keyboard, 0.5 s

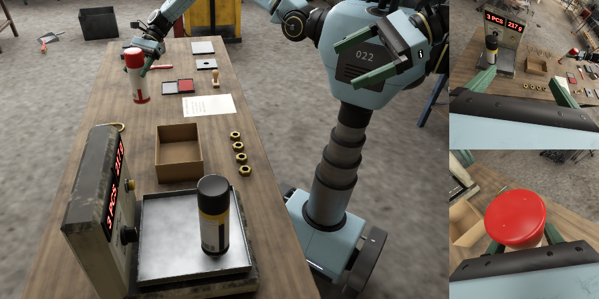R -325 521 1063, -41 59 -69, -87 -2 49, 66. L 243 272 586, -86 51 4, -5 -16 99, 110. Camera 705, 0 64 77, 100 0 0

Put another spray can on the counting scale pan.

R> r18 x9
